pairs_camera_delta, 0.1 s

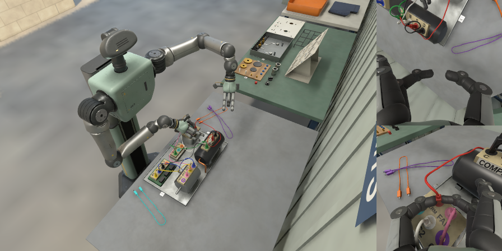R 52 19 1523, 83 17 54, 28 70 -65, 4, tips 0 -13 128, 23 78 145, 0 9 131, -23 78 145. L 239 -118 1422, 1 92 38, 19 -38 91, 21, tips 0 21 129, 23 -101 131, 0 -18 131, -23 -101 130. Base. Camera 1247, -4 -66 -75

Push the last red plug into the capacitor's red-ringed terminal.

R: position x=+1 y=+7 z=+9 rotation rx=-0.4 ry=-0.6 rz=+0.5 grip=-4 thumb thumb_x=+0 thumb_y=+22 thumb_z=-16 index index_x=+0 index_y=-1 index_z=+0 middle middle_x=+0 middle_y=-33 middle_z=-30 ring ring_x=+0 ring_y=+0 ring_z=+0 | L: position x=+1 y=+0 z=+0 rotation rx=+0.1 ry=+0.0 rz=+0.0 grip=-1 thumb thumb_x=+0 thumb_y=+0 thumb_z=+0 index index_x=+0 index_y=-3 index_z=-2 middle middle_x=+0 middle_y=+0 middle_z=+0 ring ring_x=+0 ring_y=-2 ring_z=-2 | base forward=+0 left=+0 turn_left=+0.0
